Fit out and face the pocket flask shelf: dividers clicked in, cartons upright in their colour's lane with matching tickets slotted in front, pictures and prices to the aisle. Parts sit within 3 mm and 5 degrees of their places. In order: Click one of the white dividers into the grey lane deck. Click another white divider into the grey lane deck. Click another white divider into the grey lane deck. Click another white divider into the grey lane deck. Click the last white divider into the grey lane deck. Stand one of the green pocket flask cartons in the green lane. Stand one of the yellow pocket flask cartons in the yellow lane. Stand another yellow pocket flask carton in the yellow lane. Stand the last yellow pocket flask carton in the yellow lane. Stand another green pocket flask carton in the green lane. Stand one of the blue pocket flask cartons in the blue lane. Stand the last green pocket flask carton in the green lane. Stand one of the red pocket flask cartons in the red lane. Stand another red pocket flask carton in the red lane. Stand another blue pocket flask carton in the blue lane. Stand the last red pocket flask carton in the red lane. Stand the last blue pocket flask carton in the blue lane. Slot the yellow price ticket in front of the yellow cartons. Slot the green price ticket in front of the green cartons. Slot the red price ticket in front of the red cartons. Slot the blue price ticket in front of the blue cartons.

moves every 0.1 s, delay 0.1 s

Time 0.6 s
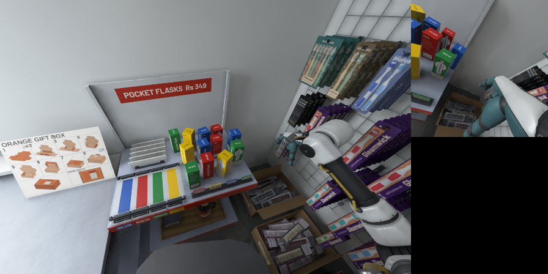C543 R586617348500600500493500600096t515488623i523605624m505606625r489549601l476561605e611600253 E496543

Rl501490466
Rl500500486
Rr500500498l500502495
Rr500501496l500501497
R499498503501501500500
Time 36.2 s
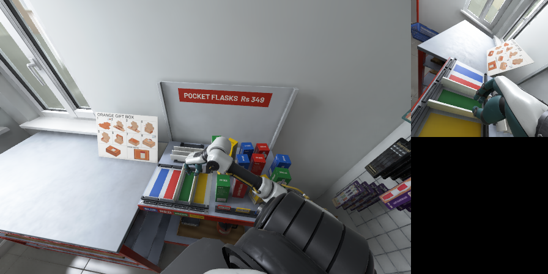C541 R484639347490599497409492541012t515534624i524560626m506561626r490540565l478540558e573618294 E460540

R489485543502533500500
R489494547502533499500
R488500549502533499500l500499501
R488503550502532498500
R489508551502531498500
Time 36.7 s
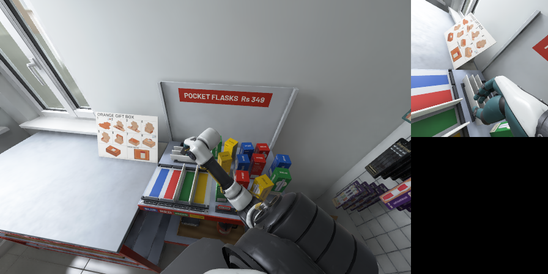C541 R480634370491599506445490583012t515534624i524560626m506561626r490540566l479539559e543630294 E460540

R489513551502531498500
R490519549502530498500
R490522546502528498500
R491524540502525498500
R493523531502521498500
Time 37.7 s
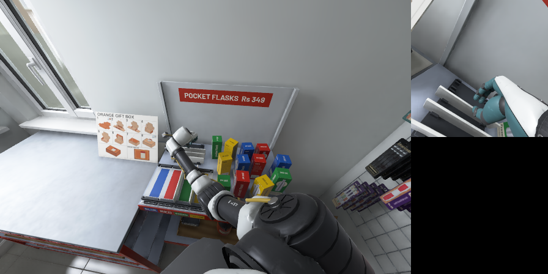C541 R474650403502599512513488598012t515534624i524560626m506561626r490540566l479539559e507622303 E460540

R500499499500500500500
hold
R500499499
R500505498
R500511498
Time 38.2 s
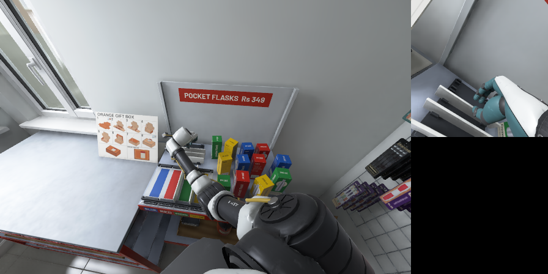C541 R474651403502599512513488598012t515534624i524560626m506561626r490540566l479539559e507622303 E460540

R500514498
R501512498500501500500t500503501i500494500m500494500
R501508498
R500505498t500504500i500494499m500494499
Rt500506500i500494500m500494500
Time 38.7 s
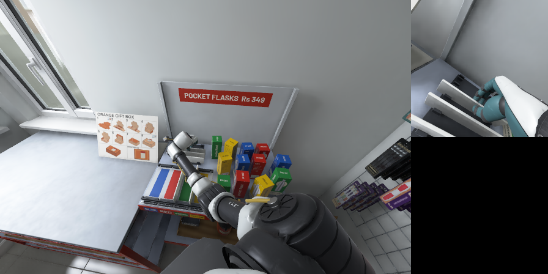C541 R475657403502599512514488598004t515536625i524555626m506556626r490540566l479539559e508623302 E460540

Rt500502500i500498500m500499500
Rt501506498i499498499m500498499r500500499l500500499
Rt501509496i498496497m499497497r500500497l501500497
Ri499498498
Rr500500497l501501497
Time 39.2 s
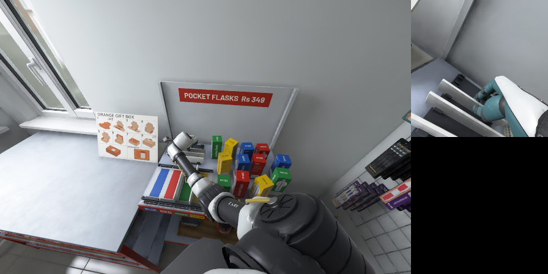C541 R474658403502599512514488598001t515537624i523553626m506554625r490540564l479539557e508623302 E460540

Rt501507498m500497499r500500497
Ri499496498r500500497l500500498
Rr500500497l500500498
R501497498
Rr500501497l500501498
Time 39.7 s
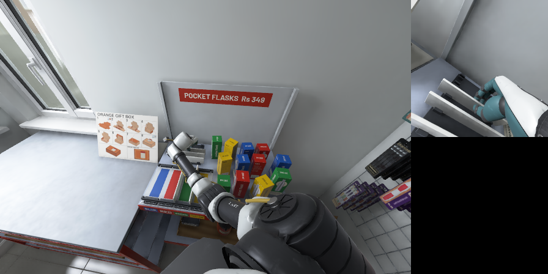C541 R475658403502599512514488598001t515538624i523554625m506554625r490540560l479540554e508623302 E460540

hold
R500498498
Rr499501499l500501499
hold
R500494499
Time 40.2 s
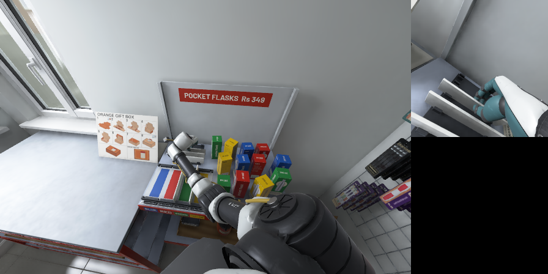C541 R475657402502599512514488598001t515538624i523554625m506554625r490541557l478541552e508623302 E460540

R500486499r500502499
R500472499500497501500
R500456498500492500500
R497445493500486500500
R493440484499479500500
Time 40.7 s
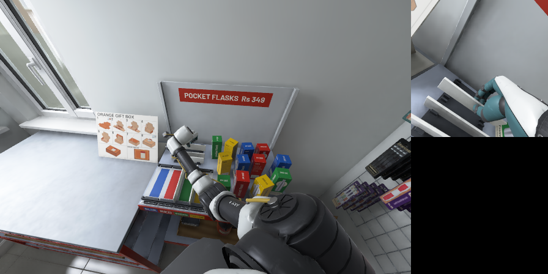C541 R475648402501599512509488599001t515538624i523554625m506554625r490543556l478541552e509622303 E460540

R488447473499473500500
R483459464499469500500
R479478457499467500500
R477496453498467499500
R476510451498467499500
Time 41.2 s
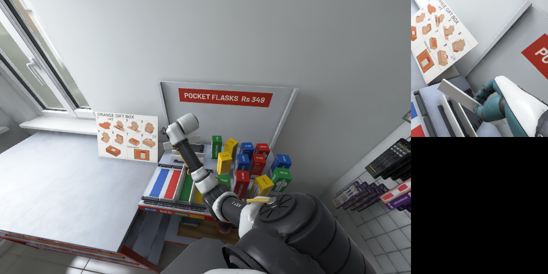C541 R467626387496599510459489591001t515538624i523554625m506554625r490543556l478541552e512624303 E460540

R475518451498467500500
R475523451498467500500
R476525451499468500500
R477526452499469499500
R477527454499469499500
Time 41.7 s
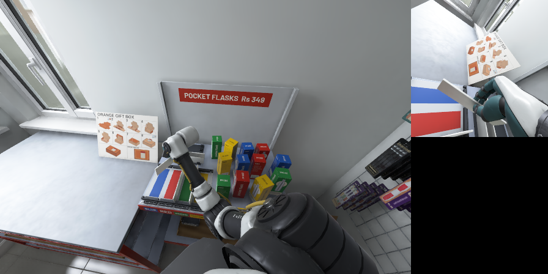C541 R455636363493600505417491555001t515538624i523554625m506554625r490543556l478541552e513630291 E460540

R481525462499472499500
R486524472499476500500
R491520483499482500500
R496516492499489500500
R499509498500494500500
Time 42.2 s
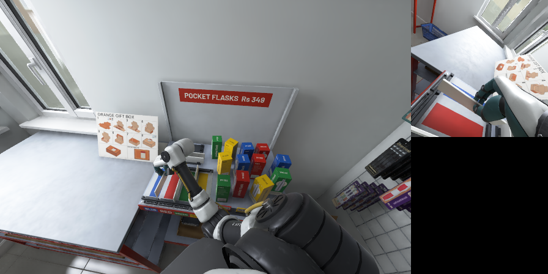C541 R448648348493600501402493517001t515538624i523554625m506554625r490543556l478541552e512633284 E460540

R500504499500498500500
hold
hold
hold
R500499500500501500500
R500500501
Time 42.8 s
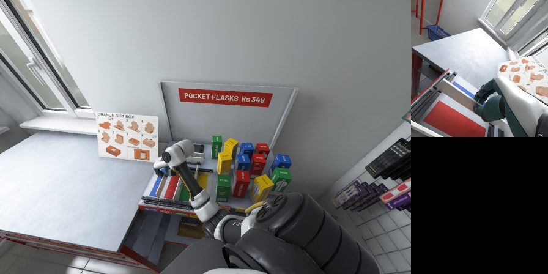C541 R448651348493600501401493514001t515538624i523554625m506554625r490543556l478541552e513633284 E460540

R500504501
R500506500
R500505500
R500502502501501500500
R500501501502501500500
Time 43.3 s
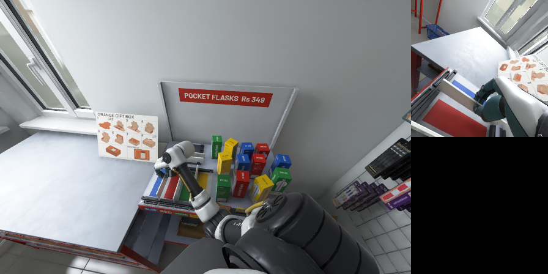C541 R448653349493600501401493514001t515538624i523554625m506554625r490543556l478541552e513633284 E460540

R500503498503500499500
R499505496503500499500
R499506496503500500500
R500503497502500500500t500507498i500497499m500496498
R500500498
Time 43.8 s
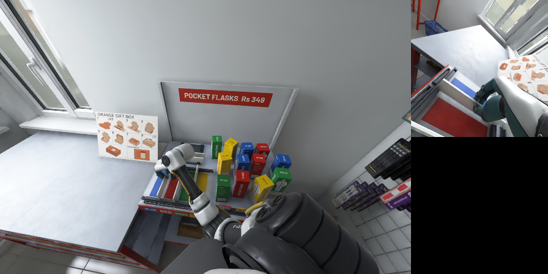C541 R448656349494600505401493515001t515538624i523554625m506554625r490543556l478541552e513634281 E460540

hold
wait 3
R499499499
hold
hold
hold
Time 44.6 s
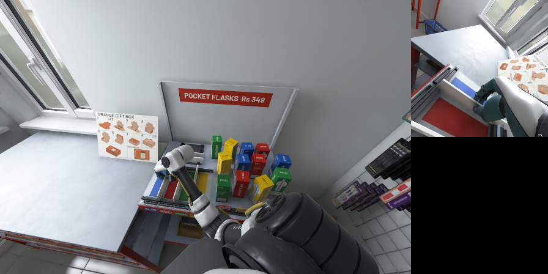C541 R448656349494600506401493515001t515538624i524554625m506554625r490543556l478541552e513634281 E460540

R500499499t501516494i498492497m499491495r500499501l500500501
R500500499t503529487i497486494m499485492
R500504499t505538479i495481491m498481488
R500507499i495482491r500501499l501500499
R500509499t506538478m502483489
R501512499t505537479l500500499
R501513498
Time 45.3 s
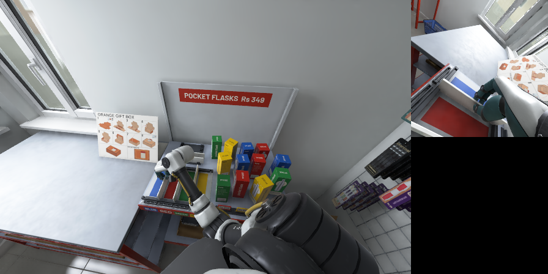C541 R447657350493600506401492515000t515539624i525552625m506553624r490543557l479541552e513634281 E460540

R500513499t506538478m498483490
R500511499
R500508499
R499503499
R499499498
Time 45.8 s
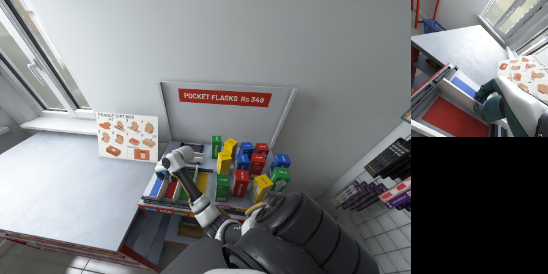C541 R447657350493600507401492515000t515539624i525552625m507553624r490543556l478541551e513634281 E460540

R499497498
R499495498
hold
hold
hold
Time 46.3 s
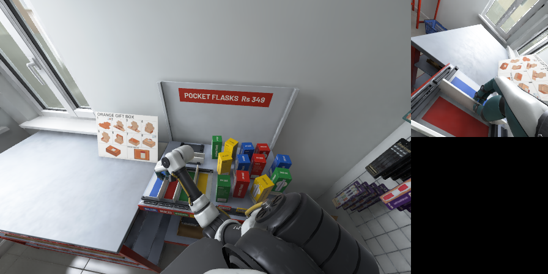C541 R448657349494600506401493515000t516539624i525552625m507553625r490543556l478541551e513634280 E460540

R499496498t502521491i497491496m499491495
R499497498t501500500i500499500m500499500
Rt500498500i500502500m500502500
Rt500497500i500504500m500504500
R500498499t500496500i501507500m500507500r500499502l500500501
Rt500496500i500506500r500500504l501499504
Rt500498500i499504500m499503500r500499504l500499503
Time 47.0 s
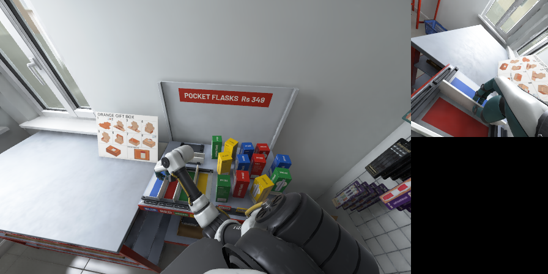C541 R447656349494600506401493515008t515534624i525557625m507557625r490543557l478541551e513634281 E460540

Rm499501500l501498505
Rt500501500r500497504l500500503
R501499499r500498504l500500503
Rl500500502
Rr500500502
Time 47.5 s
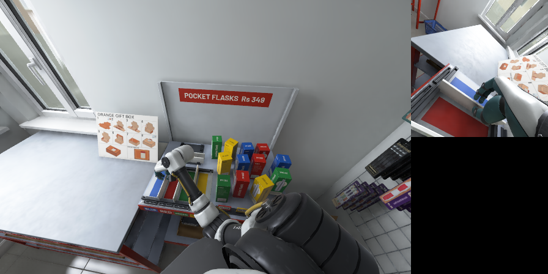C541 R448657349494600506401493515013t515533624i524561625m506561625r490540563l478540557e513634281 E460540

R500499499r500500502
Rl501500501
hold
R500496499500502500500
R500491499500505500500
R500485502500511501500
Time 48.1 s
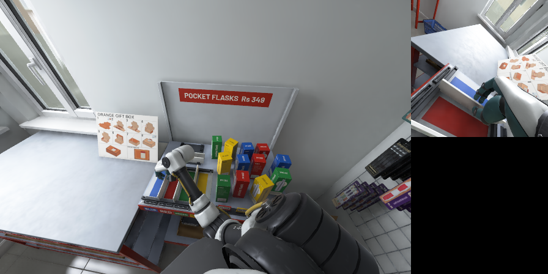C541 R448656349494600506401493515013t515533624i524561625m506561625r490540566l479540559e513634281 E460540

R500479508500519501500
R502477518500526501500
R503477529500531501500
R505481537500533501500
R506486543500534501500
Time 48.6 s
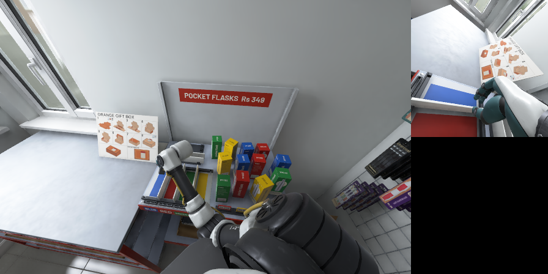C541 R449647358495600507416492553013t515533624i524561625m506561625r490540566l479540559e508633280 E460540

R507492546500534501500
R507496547501533501500
R507498548501533501500
R507498549501533501500
R507498549502533501500
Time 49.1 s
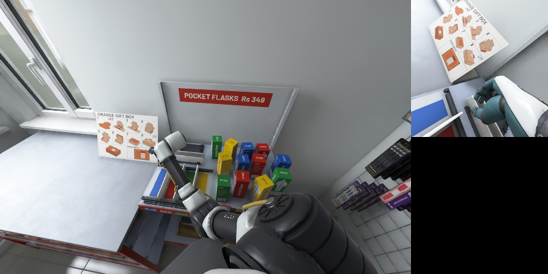C541 R453644382497600509459490591013t515533624i524561625m506561625r490540566l479540559e502627290 E460540

R507498548502531500500
R506498543502528500500
R505498535502523500500
R504499525501517500500
R503499515501512500500
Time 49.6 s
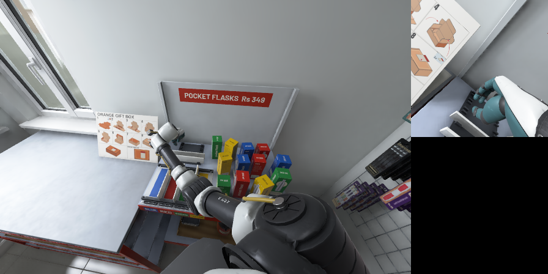C541 R456644403501599512505488599013t515533624i524561625m506561625r490540566l479540559e495615304 E460540

R502498507501507500500
hold
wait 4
R499498498
hold
hold
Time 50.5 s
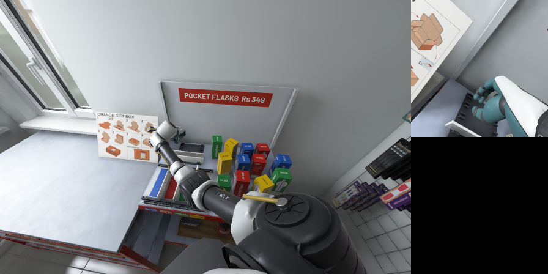C541 R456644406502599512514488598013t515533624i524561625m506561625r490540566l479540559e493611307 E460540

hold
B496499500
B484496501
B470492501
B460489501
B458488500
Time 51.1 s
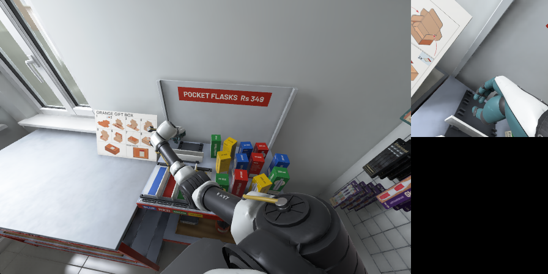C541 R458645405502599512514488598013t515533624i524561625m506561625r490540566l479540559e496611305 E460540

B465490500
B480495500
hold
hold
hold
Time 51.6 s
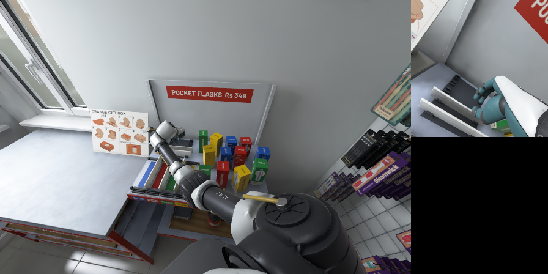C541 R454643407501599513514487598013t515533624i524561625m506561625r490540566l479540559e489610310 E460540

hold
hold
hold
hold
hold
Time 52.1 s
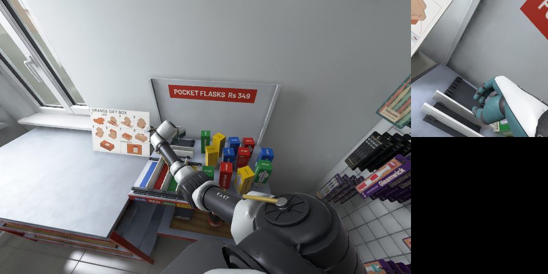C541 R456644406502599512514488598013t515533624i524561625m506561625r490540566l479540559e493611307 E460540

hold
hold
hold
R501506498
R501515498
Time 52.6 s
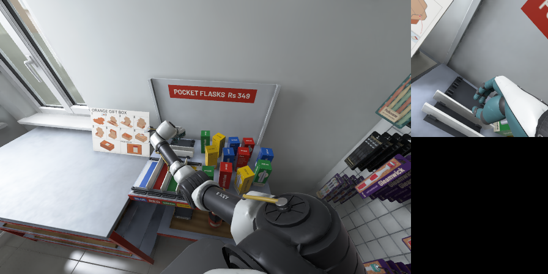C541 R456644406502599512514488598013t515533624i524561625m506561625r490540566l479540559e493611307 E460540

R501521497
R500521498
R500519498
R500515498t500505500i500496500m500496500
R500510498
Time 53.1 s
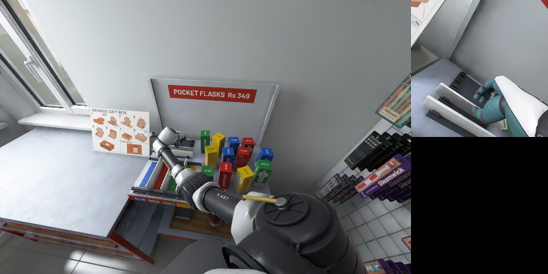C541 R456654406502599512514488598013t515533624i524561625m506561625r490540566l479540559e493612307 E460540

R500506498i500496500m500495500
Rt500504500i500496500m500495500
Rt500504500i500496500m500495500
R500499498t500499500i499495500m500501500
Rt500503499i499499500m500499499
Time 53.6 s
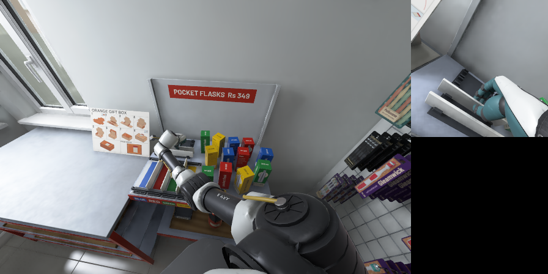C541 R456657406502599512514488598002t515538625i524555625m506555626r490540566l479540559e493612307 E460540

Rt500508497i499498499m500496498r500501498l500500498
R500499499t501510497r500500497
Ri499497498r500500497l500500497
R500494499r500500497
R500487499m499495498r500500497l501501498
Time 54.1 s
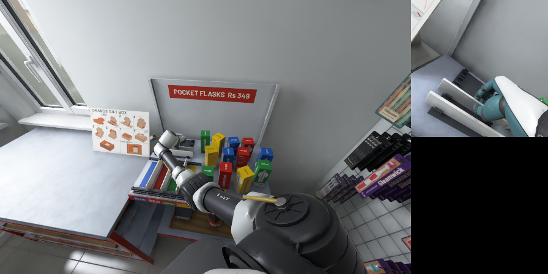C541 R456658406502599512514488598001t515539624i524555625m507555625r490540564l479540557e493612307 E460540

R500473498500499500500r500500497l501501498
R500457497500496500500
R503448492498490500500r500500497l500500498
R508448484497483500500
R513456476495475500500t500508498m500496498r500501498l500500498
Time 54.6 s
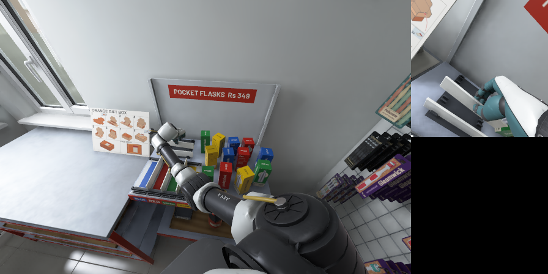C541 R457643405501599511508489599001t515539624i523555625m506554625r491540560l479541554e494613306 E460540

R517473468494470499500
R519486463493466498500
R520495460493464498500r499501499l500501499
R520499459493464497500
R520505459494465496500
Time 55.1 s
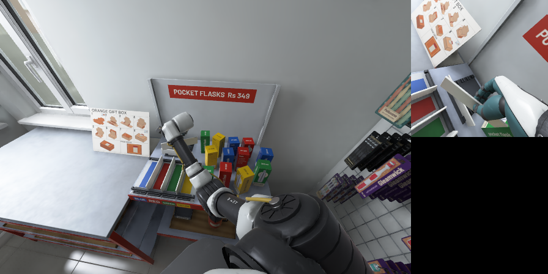C541 R465631390500600502457498590001t515539625i523555625m506554625r490541557l479541552e509621305 E460540

R520510458494465496500
R521516457495465495500
R522521458495466495500
R521526459496468495500
R520528461497471495500
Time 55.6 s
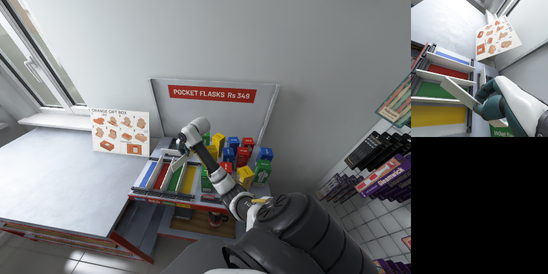C541 R475637369509600496414510550001t515539625i523555625m506554625r490542557l478542552e530626303 E460540

R517527465497476496500
R513522473498483497500
R509515482499490498500
R505509489500495499500
hold
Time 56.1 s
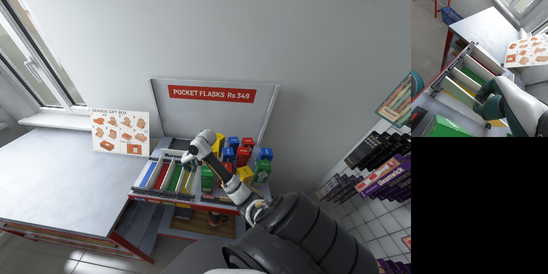C541 R483649354517599498403517515001t515539625i523555625m506554625r490542557l478542552e543629297 E460540

hold
hold
hold
R500500499499498500500
R501500500499496500500
R501500500499495500500
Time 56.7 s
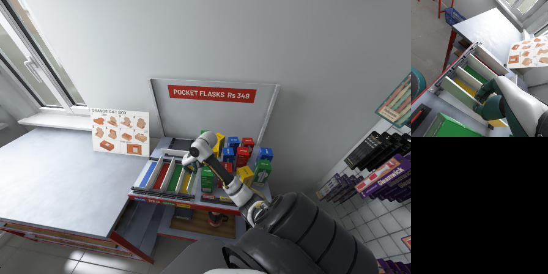C541 R484651353517599498402517513001t515539625i523555625m506554625r490542557l478542552e545629296 E460540

R500500500499496500500
R500501500499498500500
R500502500498499500500
R500505499
R500507499
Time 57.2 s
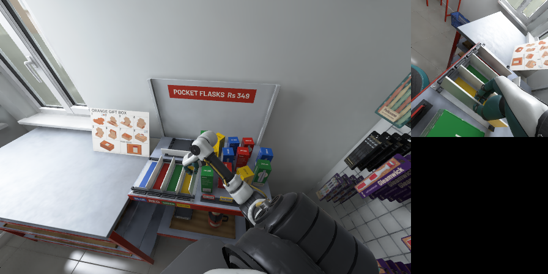C541 R484652354517598496402517507001t515539625i523555625m506554625r490542557l478542552e545628298 E460540

R500506501
R500502502
R500501501502500500500
R501502498503500500500
R502503497503500500500
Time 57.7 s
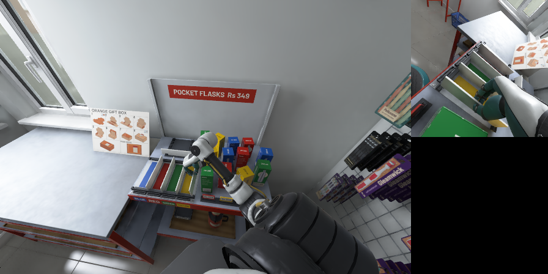C541 R485655354517598496402517507001t516539625i523555625m506554625r490542557l478542552e545628297 E460540

R503502497502500500500
R503502498
R503502498501500499500
hold
Rt499509497i500497500r500501499
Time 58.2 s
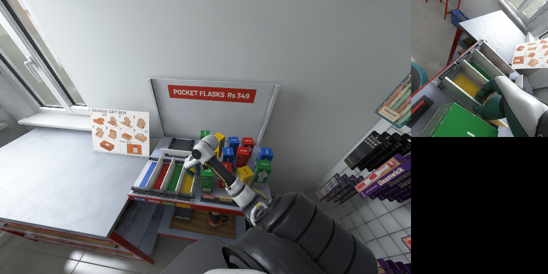C541 R486657354517599499402517507001t515538625i523555625m506554625r490542557l478542552e547629295 E460540

hold
hold
R500499499
hold
hold
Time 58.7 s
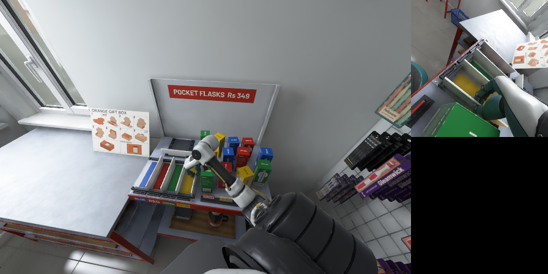C541 R486657353517598500402517507001t515538625i524555626m506554625r490542556l478542551e547629295 E460540

R500499499
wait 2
R500500500t500518493i498493497m499492496r500500501l500499501
R500501500t503531484i497486493m499486492r500500502
R500504499t505539477i496481491m498481489r500500501
R500507499t504539477m497481489r500501499l500501499
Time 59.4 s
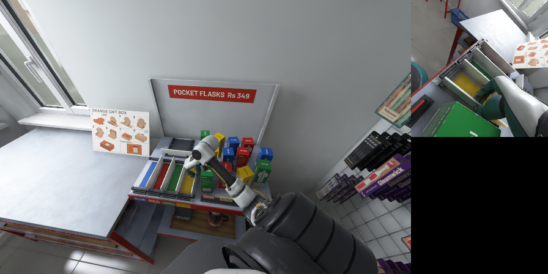C541 R487657354517598500402517507000t515539625i524555625m507554625r490542557l478541552e547629295 E460540

R501510498m495480488
R502513500i501480490m498481489
R502514501t507538478i502481491
hold
R502512500
